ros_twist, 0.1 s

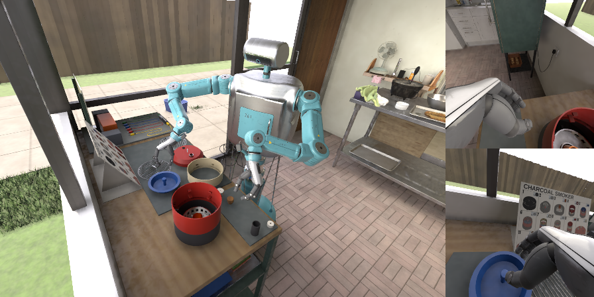R 545 -305 139, 37 26 -89, 58 -81 0, 41, tips 15 19 124, 21 75 125, 4 75 125. L 598 153 222, 46 -40 -79, -20 -92 34, 25, tips 15 -27 124, 21 -67 126, 4 -67 125. Base. Camera 1184 386 832, -73 -41 -55, -51 86 5

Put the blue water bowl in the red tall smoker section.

right_twist: {linear: {x: -0.012, y: -0.029, z: -0.118}, angular: {x: 0.00, y: 0.00, z: -0.09}}
right_gripper: {position: 0.041}
right_thumb: {thumb_x: 0.000, thumb_y: 0.000, thumb_z: 0.000}
right_index: {index_x: 0.000, index_y: 0.000, index_z: 0.000}
right_middle: {middle_x: 0.000, middle_y: 0.000, middle_z: 0.000}
left_twist: {linear: {x: 0.000, y: 0.000, z: 0.000}, angular: {x: 0.00, y: 0.00, z: 0.00}}
left_gripper: {position: 0.026}
left_thumb: {thumb_x: 0.000, thumb_y: 0.000, thumb_z: 0.000}
left_index: {index_x: 0.000, index_y: 0.000, index_z: 0.000}
left_middle: {middle_x: 0.000, middle_y: 0.000, middle_z: 0.000}
cmd_vel: {linear: {x: 0.000, y: 0.000}, angular: {z: 0.00}}
